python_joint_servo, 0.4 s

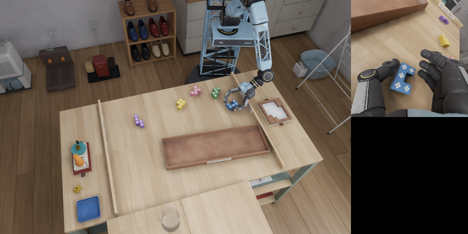R joints -4 37 14 112 95 -61 23, 759 -40 889, 39 -72 -57, -63 -66 40, 50, tips 0 -38 175, 30 36 178, 0 36 178, -30 36 178. Torso joints 396. Base. Camera 1806 -381 2241, -57 -1 -82, -2 100 0
arm.servo_j([-0.062, 0.654, 0.252, 1.950, 1.650, -1.071, 0.398])
arm.gripper.move(0.050)
arm.move_thumb(0.000, -0.038, 0.175)
arm.move_index(0.030, 0.036, 0.178)
arm.move_middle(0.000, 0.036, 0.178)
arm.move_ring(-0.030, 0.036, 0.178)
torso.move(0.396)
base.move(0.000, 0.000, 0.000)

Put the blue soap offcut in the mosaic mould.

arm.servo_j([-0.064, 0.665, 0.250, 1.950, 1.642, -1.069, 0.411])
arm.gripper.move(0.046)
arm.move_thumb(0.000, -0.035, 0.175)
arm.move_index(0.030, 0.034, 0.178)
arm.move_middle(0.000, 0.034, 0.178)
arm.move_ring(-0.030, 0.034, 0.178)
